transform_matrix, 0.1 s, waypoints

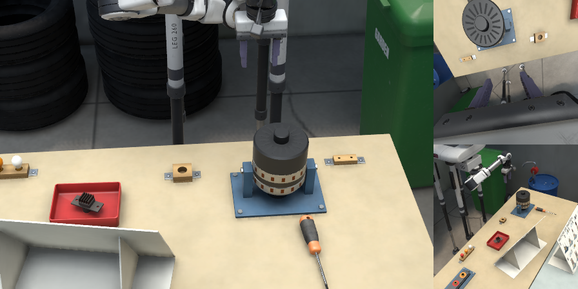R 548 37 311, 1 1 -100, 0 -100 -1, 60. Base. Camera 1876 -158 1261, -74 5 -67, 8 100 0
matrix: 1.000 -0.001 0.008 0.548 -0.001 -1.000 0.005 0.037 0.008 -0.005 -1.000 0.311; gripper: 0.060
base: 0.000 0.000 0.000

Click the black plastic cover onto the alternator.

done
